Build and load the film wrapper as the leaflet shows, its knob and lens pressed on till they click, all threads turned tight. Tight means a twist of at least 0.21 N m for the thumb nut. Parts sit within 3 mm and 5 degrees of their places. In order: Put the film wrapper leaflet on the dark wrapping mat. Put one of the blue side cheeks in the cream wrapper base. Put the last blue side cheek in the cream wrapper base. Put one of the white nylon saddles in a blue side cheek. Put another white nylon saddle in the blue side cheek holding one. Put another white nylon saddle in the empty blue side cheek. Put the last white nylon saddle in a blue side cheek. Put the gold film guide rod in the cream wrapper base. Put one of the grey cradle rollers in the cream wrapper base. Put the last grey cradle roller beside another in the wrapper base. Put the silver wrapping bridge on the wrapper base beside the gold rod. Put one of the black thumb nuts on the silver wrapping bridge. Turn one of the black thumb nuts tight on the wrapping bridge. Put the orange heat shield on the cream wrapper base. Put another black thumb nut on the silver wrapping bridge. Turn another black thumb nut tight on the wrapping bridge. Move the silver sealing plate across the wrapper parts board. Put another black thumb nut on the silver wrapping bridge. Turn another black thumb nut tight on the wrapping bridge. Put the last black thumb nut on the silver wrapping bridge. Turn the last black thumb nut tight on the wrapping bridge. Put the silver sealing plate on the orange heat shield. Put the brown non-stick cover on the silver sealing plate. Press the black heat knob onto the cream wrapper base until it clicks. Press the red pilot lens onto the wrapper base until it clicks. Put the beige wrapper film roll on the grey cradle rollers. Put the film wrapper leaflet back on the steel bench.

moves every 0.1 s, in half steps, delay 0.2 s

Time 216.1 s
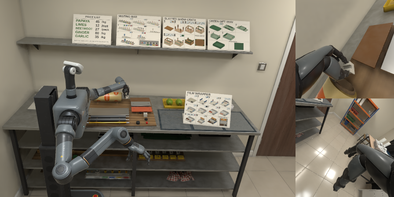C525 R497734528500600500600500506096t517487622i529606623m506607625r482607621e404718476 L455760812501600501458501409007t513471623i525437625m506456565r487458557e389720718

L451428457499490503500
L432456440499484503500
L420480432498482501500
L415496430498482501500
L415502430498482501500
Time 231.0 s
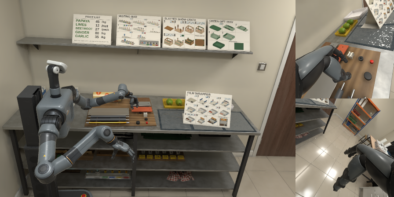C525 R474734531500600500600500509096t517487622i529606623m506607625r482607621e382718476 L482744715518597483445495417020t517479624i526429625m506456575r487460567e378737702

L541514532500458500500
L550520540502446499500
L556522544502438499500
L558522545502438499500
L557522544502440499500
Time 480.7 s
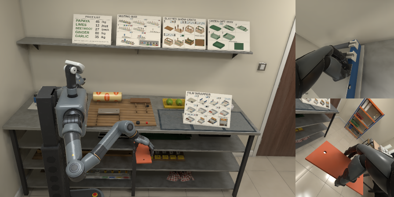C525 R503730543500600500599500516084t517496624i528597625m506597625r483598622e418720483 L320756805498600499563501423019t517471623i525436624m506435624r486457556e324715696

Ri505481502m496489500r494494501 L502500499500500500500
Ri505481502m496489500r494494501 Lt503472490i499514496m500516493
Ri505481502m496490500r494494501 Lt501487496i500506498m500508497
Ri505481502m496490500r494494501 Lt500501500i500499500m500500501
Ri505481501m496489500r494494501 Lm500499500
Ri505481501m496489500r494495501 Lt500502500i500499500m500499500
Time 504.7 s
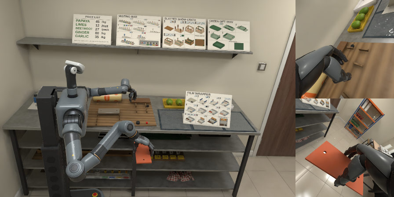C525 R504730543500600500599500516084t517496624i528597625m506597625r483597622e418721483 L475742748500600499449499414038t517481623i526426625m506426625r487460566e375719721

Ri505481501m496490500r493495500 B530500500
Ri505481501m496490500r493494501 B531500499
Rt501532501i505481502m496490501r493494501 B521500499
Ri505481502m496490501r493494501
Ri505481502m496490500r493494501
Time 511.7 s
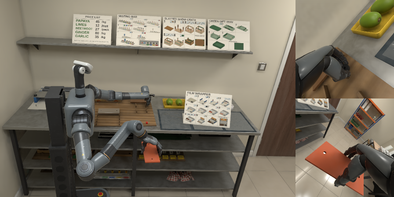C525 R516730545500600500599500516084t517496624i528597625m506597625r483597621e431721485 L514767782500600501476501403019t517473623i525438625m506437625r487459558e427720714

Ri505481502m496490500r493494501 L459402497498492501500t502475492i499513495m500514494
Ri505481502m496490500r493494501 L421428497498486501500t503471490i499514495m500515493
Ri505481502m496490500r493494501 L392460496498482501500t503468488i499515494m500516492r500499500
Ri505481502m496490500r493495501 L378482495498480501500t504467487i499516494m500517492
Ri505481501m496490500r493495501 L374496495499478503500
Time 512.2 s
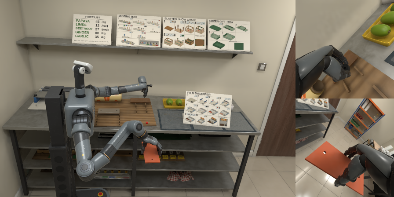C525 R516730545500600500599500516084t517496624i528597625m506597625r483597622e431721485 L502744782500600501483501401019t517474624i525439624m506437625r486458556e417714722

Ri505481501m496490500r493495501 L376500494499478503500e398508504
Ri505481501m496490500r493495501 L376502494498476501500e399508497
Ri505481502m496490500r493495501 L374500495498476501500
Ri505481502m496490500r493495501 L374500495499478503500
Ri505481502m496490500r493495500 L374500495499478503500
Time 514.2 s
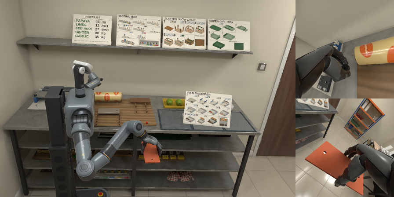C525 R516730545500600500599500516084t516496624i528597625m506597625r483597622e431721485 L367743778501600500561499421019t517473623i525439624m506437625r486457557e336726688

Ri505481502m496490500r493495500 L412500495500484500500t503470489i499514495m500516493e484494475
Ri505481501m496490500r493494501 L435498498500488500500t503469488i499515494m500517492e488494484
Ri505481501m496490500r493494501 L456498501501492502500t502475492i499512496m500514494
Ri505481501m496490500r493494501 L476500500t502476492i499511496m500513494
Ri505482502m496490500r493494501 L490502498
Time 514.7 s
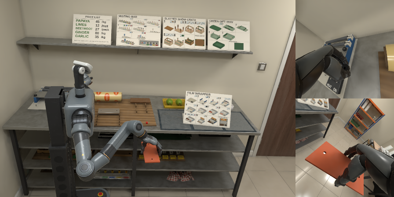C525 R516730545500600500599500516084t516496624i528597625m506597625r483597621e431721485 L344742777501600500572500431019t517473623i525439624m506437625r486457557e331725680

Ri505482502m496490500r493494501 L497500499
Ri505481502m496490500r493494501
Ri505481502m496490500r493494501
Ri505481502m496490500r493495501
Ri505481501m496490500r493495501
Ri505481501m496490500r493495501
Ri505481501m496490500r493495501
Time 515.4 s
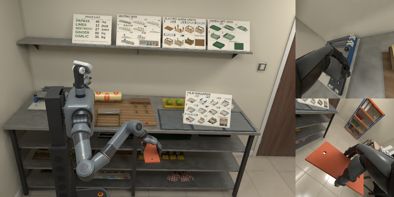C525 R516730545500600500599500516084t516496624i528597625m506597625r483597622e431721485 L341742777500600500573500432019t517474623i525438624m506437625r486457557e330724679

Ri505482502m496490500r493495501 B500500495
Ri505482502m496490500r493495500 B500500484
Ri505481502m496490500r493495500 B500500472
Ri505481502m495490500r493495500 L502500499 B500500471
Ri505481502m495490500r493494501 B500500484
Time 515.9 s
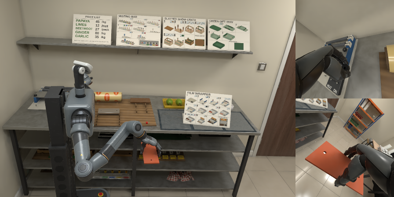C525 R514730541500600500599500513084t516496624i528597625m506597625r483597622e429721485 L346743778500600500571500430019t517474623i525438624m506437625r486457557e332724680

Ri505481501m495490500r493494501 B495500497
Rt502532501i505481501m495490500r493494501 B485500503
Ri505481501m495490500r493494501 B474500502
Ri505482502m495490500r493494501 B464500501
Ri505482502m495490500r493494501 B454500501
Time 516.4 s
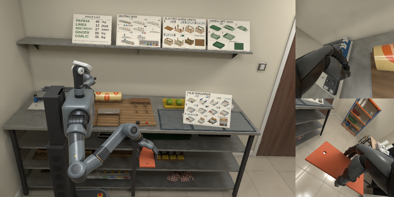C525 R509731535499600500600501509084t517496624i528597625m506597625r483597622e420721482 L351743780499600500568501427019t517474623i525438624m506437625r486457557e333725682

Ri505481502m495490500r493495501 B447500500
Ri505481502m495490500r493495501 B441500500
Ri505481502m495490500r493495501 B436500500
Ri505481501m495490500r493495501 B433500500
Ri505481501m495490500r493495501 B433500500
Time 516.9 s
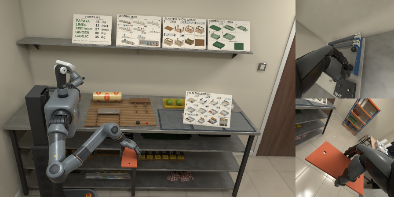C525 R481730533499600500600501509084t517496624i528597625m506597625r483597622e394721480 L323743777499600500568501427019t517474623i525438624m506437625r486457557e308725680

Ri505481501m495490500r493495501 B434500500
Ri505481502m495490500r493495500 B436500500
Ri505481502m495490500r493495500 B441500500
Ri505481502m495490500r493495500 L500500500 B447500500
Ri505481502m495490500r493494501 B455500500
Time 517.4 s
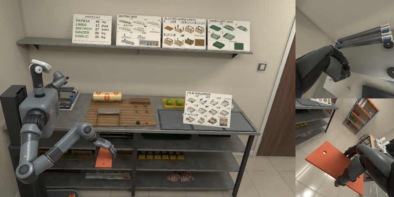C525 R444730530500600500600500509084t517496624i528597625m506597625r483597622e359721477 L287743774500600500568500427019t517474623i525438624m506437625r486457557e272725677

Ri505481501m495490500r493494501 B464500500
Ri505481501m495490500r493494501 B474500500
Ri505481501m495490500r493494501 B484500500
Ri505482502m495490500r493494501 B494500502
Ri505482502m495490500r493494501 B500500514
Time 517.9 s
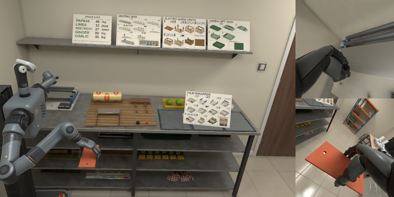C525 R424730528500600500600500509084t517496624i528597625m506597625r483597622e336721475 L266743772500600500568500427019t517474623i525438624m506437625r486457557e250725675

Ri505481502m495490500r493495501 B501500531
R502500504i505481502m495490500r493495501 L498500501500498500500 B500500546
Ri505481502m495490500r493495501 B500500547
R496496502i505481501m495490500r493495501 B500500535
Ri505481501m495490500r493495501 B500500514
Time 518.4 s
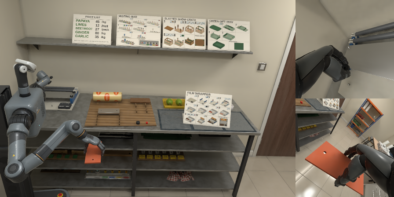C525 R430731541500600500598500518084t517496624i528597625m506597625r483597622e344721478 L248742768500600500575501434019t517474623i525438624m506437625r486457557e242725671

R502502495i505481501m495490500r493495500 L506498500
Ri505481502m495490500r493495500
Ri505481502m495490500r493495500
Ri505481502m495490500r493494501
Ri505481502m495490500r493494501 L498500501
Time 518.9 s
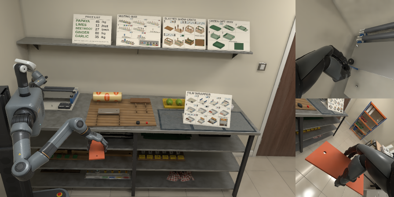C525 R432731546500600500597500523084t517496624i528597625m506597625r483597621e351721481 L241742766500600500578500438019t517474623i525438624m506437625r486457557e237725667

Ri505481502m495490500r493494501
Ri505481501m495490500r493494501
Ri505481501m495490500r493494501
Ri505481501m495490500r493494501
Ri505482502m495490500r493495501 L499500503
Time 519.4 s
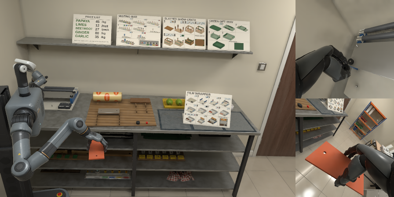C525 R432730546500600500597500522084t517496624i528597625m506597625r483597622e350721481 L241742766500600500578500437019t517474623i525438624m506437625r486457557e237725667

Ri505482502m495490500r493495501 L497500508500494500500
Ri505481502m495490500r493495501 L496500517500490500500
Ri505481502m495490500r493495501 L494502528500484500500
Ri505481502m495490500r493495501 L490504540501476502500
Ri505481501m495490500r493495501 L487504550501470502500
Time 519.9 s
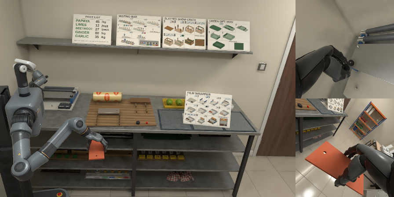C525 R432730546500600500597500523084t517496624i528597625m506597625r483597622e351721481 L240742768500600500581500442019t517474623i525438624m506437625r486457557e238724670

Ri505481501m495490500r493495500 L487504554503468501500t503475492i499512496m500515493
Ri505481501m495490500r493495500 L485504555503466501500t503472490i499514495m500516492
Ri505481502m495490500r493495500 L485504555501466502500t504469488i499515494m500517491
Ri505481502m495490500r493494501 L486502557501466502500t504467487i499516494m500518491e536468570
Ri505481502m495490500r493494501 L486504557503466501500
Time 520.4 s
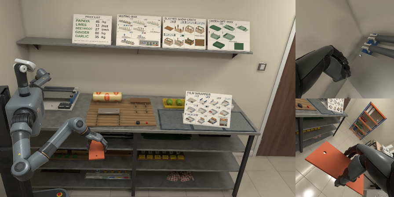C525 R432730546500600500597500523084t517496624i528597625m506597625r483597621e351721481 L237744782499600500595501468019t517474623i525438624m506437624r486457557e245722686

Ri505481502m495490500r493494501 L485504555503468501500
Ri505481502m495490500r493494501 L486504553501468502500
Ri505481501m495490500r493494501 L488510547501472502500
Ri505481501m495490500r493494501 L491518538503478501500
Ri505481501m495490500r493495501 L493522520503488501500
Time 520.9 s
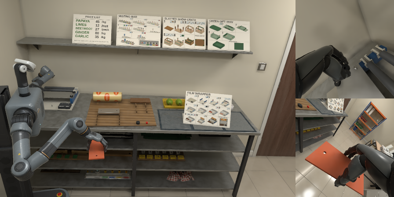C525 R431730546500600500597500523084t517496624i528597625m506597625r483597622e351721481 L233745797499600500600501498019t517474623i525439624m506437624r486457557e258713705

Ri505482502m495490500r493495501 L496522506
Ri505482502m495490500r493495501 L498516501t502470489i499514495m500516493
Ri505481502m495490500r493495501 Lt501477493i499511497m500513495
Ri505481502m495490500r493495501
Ri505481502m495490500r493495500 Li499511496
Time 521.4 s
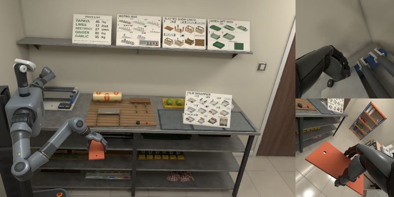C525 R431730546500600500597500523084t517496624i528597625m506597625r483597622e351721481 L232750801498600500600502506019t517474623i525439624m506437624r486457557e266709711

Ri505481501m495490500r493495500 Lm500514494
Ri505481501m495490500r493495500
Ri505481501m495490500r493494501
Ri505482502m495490500r493494501
Ri505482502m495490500r493494501
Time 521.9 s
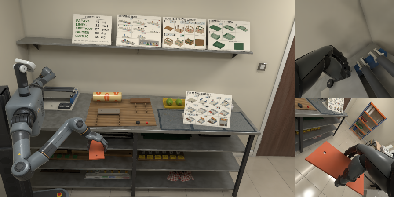C525 R431730546500600500597500523084t517496624i528597625m506597625r483597621e351721481 L232750801498600501600502506020t517474624i525439624m506437625r486457557e266709711

Ri505481502m495490500r493494501 L500506500499500498500
Ri505481502m495490500r493494501 L499514498
Ri505481502m495490500r493494501 L499516498499500498500
Rt503532501i505481501m495490500r493495501 L500514500
Ri505481501m495490500r493495501 L500510500
Ri505481501m495490500r493495501 L500508500
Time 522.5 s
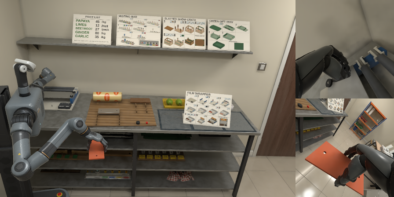C525 R432730546500600500597500523084t517496624i528597625m506597625r483597622e351721481 L232752801499600500600501506020t517474624i525439624m506437625r486457557e267710711

Rt502532501i505481502m495490500r493495501 L500510500t503472491i499512496m500515493
Ri505481502m495490500r493495500 Lt504469489i499513495m500516492
Ri505481502m495490500r493496500 Lt503476493i499510497m500513494
Ri505481502m495490500r493495500
Rt501532501i505481502m495490500r493494501 L502500499
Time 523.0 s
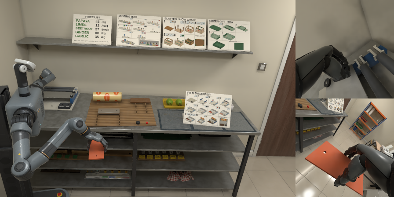C525 R431730546500600500597500523084t517496624i528597625m506597625r483597622e351721481 L232755801499600500600501506019t517474624i525439624m506437625r486457557e267711711

Ri505481502m495490500r494494501 L503506501i499511496
Ri505481501m495490500r494494501 L503512501498504501500
Ri505481501m495490500r494494501 L503512503498528501500t502473491i499513495m500515493
R500500500i505481501m495490500r493494501 L503506503499556498500t502470489i499514494m500517492
Ri505481502m495490500r493495501 L504502500501568497500t503468488i499516494m500519491e425524439
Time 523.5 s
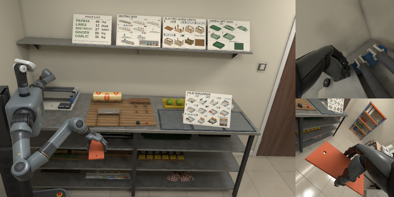C525 R431730546500600500597500523084t517496624i528597625m506597625r483597622e351721481 L232756801499600500600501505019t517474624i525438625m506437625r486457557e267711711

Ri505481502m495490500r493495501 L504502500500570500500
R500498500i505481502m495490500r493495501 L505502502500570500500
Ri505481502m495490500r493495501 L507502502499570498500
Ri505481502m495490500r493495501 L506502500499570498500
Ri505481502m495490500r493495500 L506502500500566500500
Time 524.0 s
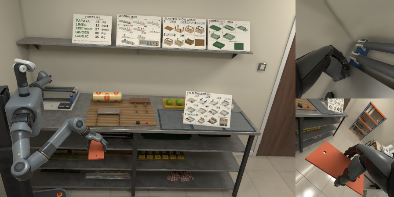C525 R431730546500600500597500523084t517496624i528597625m506597625r483597622e350721481 L232756801499600500586501449019t517473624i525438624m506437625r486457557e251716697

Ri505481501m495490500r493495500 L504502500502542499500
Ri505481501m495490500r493495500
Rt501532501i505481501m495490500r494494501
Ri505481502m495490500r494494501
Ri505481502m495490500r494494501 Lt503475492i499512496m500515494
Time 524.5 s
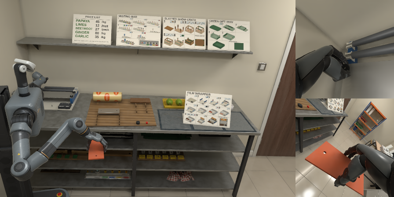C525 R431730546500600500597500523084t517496624i528597625m506597625r483597621e350721481 L233756801499600501555501417019t517473624i525438624m506437625r486457557e244717689

R501500502i505481502m495490500r494494501 Lt501491498i500504499m500505498
Ri505481502m495490500r494494501 L503502501t500501500i500499500m500499500
Ri505481502m495490500r494494501 Lt500501500i500499500m500499500
Ri505481502m495490500r493495501 L503502501t500502500i500499500m500499500
Ri505481501m495490500r493495501 Lt500502500i500498500m500498500
Ri505481501m495490500r493495501 Lt500505500i501494500m500495500r500501501
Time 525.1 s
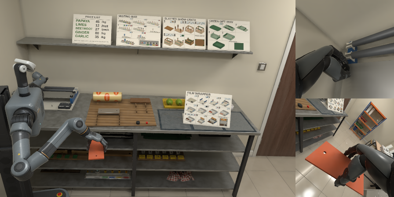C525 R431730546500600500597500523084t517496624i528597625m506597625r483597622e350721481 L233756801499600501555501417023t516475624i525436625m506435625r486457557e244717689

Ri505481501m495490500r493495501 Lt500507500i501490500m500490499r500501505
Ri505482502m495490500r493495501 L500500500498500501500t501505500m500492499
Ri505482502m495490500r493495501 Lm500496500r500501505
Ri505481502m495490500r493495500 Li500498500r500501505
Ri505481502m495490500r493495500
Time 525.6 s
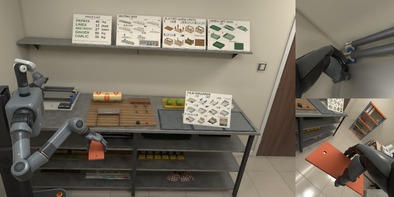C525 R431730546500600500597500522084t517496624i528597625m506597625r483597622e350721481 L233756801499600500555501417038t516481624i526428625m506426624r487458560e244717690

Ri505481502m495490500r493495500 L499498498r500501504
Ri505481502m495490500r494494501 Lt500499500
Ri505481501m495490500r494494501
Ri505481501m495490500r494494501
Ri505481501m495490500r494494501 L498500501500496500500
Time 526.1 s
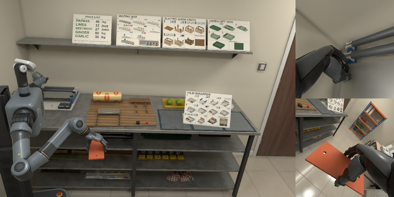C525 R431730546500600500597500523084t517496624i528597625m506597625r483597621e350721481 L233756801499600500555501417039t517482624i526426625m506425625r487460566e244717689

Ri505482502m495490500r494494501 L499500503500472500500e509498513
Ri505482502m495490500r494494501 L499500503502444499500
Ri505482502m495490500r493495501 L499500503502432499500
Ri505481502m495490500r493495501 L501498504501436502500
Ri505481502m495490500r493495501 L496498501501460504500
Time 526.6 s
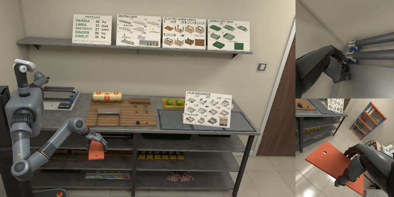C525 R431730546500600500597500523084t517496624i528597625m506597625r483597622e350721481 L233756801499600500572501430039t517481624i526426625m506425625r487460567e247717693

Ri505481502m495490500r493495501 L489496500502486506500
Ri505481501m495490500r493495501 L484496498502498506500
Ri505481501m495490500r493495501 L486496497502500506500
Ri505481501m495490500r493495500 L481498490
Ri505482502m495490500r493495500 L472500483501500502500
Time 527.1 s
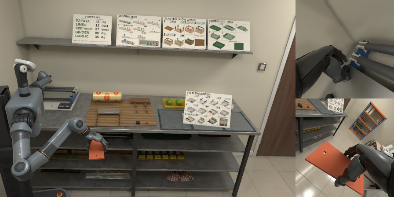C525 R431730546500600500597500523084t517496624i528597625m506597625r483597622e350721481 L231755801496600502589504455039t517482624i526426625m506425625r487460567e252717698

R500498500i505482502m495490500r493495500 L461502487t498496500
Ri505482502m495490500r494494501 L457500500t498494499e491486499
Ri505481502m495490500r494494501 L462502517t499491499
Ri505481502m495490500r494494501 L475502535t501490499
Ri505481502m495490500r494494501 L497502542t503492499
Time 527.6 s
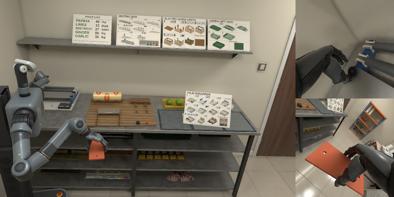C525 R432731546500600500597500522084t516496624i528597625m506597625r483597621e351721481 L224755799495600502589506455045t515487624i526426625m506425625r487460567e249716696

Ri505481501m495490500r494494501 L517500538t502497500
R501500497i505481501m495490500r493494501 L533498526t502502501
R499500496i505481501m495490500r493495501 L540498510t501504501
Ri505482502m495490500r493495501 L538500492t500506501
Ri505482502m495490500r493495501 L527502477t499507501
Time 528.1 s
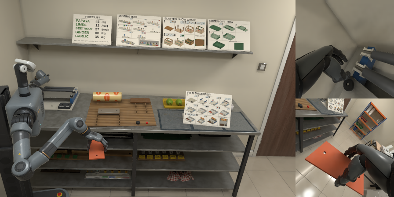C525 R432730547500600500597500523084t516496624i528597625m506597625r483597622e351721481 L224755808495600502589506455034t517476623i526426625m506425625r487460567e257712704

Ri505482502m495490500r493495501 L513502467
Ri505481502m495490500r493495501 L501502463t497507500
R500498500i505481502m495490500r493495501 L482500464
Ri505481502m495490500r493495500 L469500471
Ri505481501m495490500r493495500 L463500487t497499500
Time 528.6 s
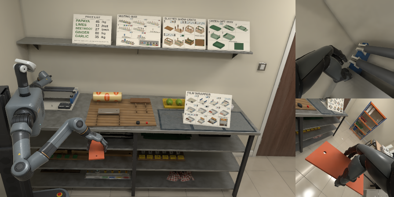C525 R431731546500600500597500522084t516496624i528597625m506597625r483598622e350721481 L231755803494600503589506455040t519482624i526426625m506425625r487460567e253716699

Ri505481501m495490500r493495500 L462500502t498496500
Ri505481501m495490500r493494501 L467502519t500495500
Ri505482502m495490500r494494501 L477500535t501494499
Ri505482502m495490500r494494501 L498500539t502495499
R500500500t502532501i505482502m495490500r493494501 L520500540t504495500
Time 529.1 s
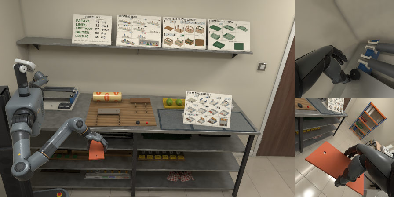C525 R431730546500600500597500523084t516496624i528597625m506597625r483597621e351721481 L222756800495600502589506455043t514485624i526426625m506425625r487460567e250716697

Ri505481502m495490500r493494501 L535500529t505498500
R502500499i505481502m495490500r493495501 L544500515
Ri505481502m495490500r493495501 L541502495t503505501e492508490
Ri505481501m495490500r493495501 L532502477t501507501
Ri505481501m495490500r493495501 L513500467
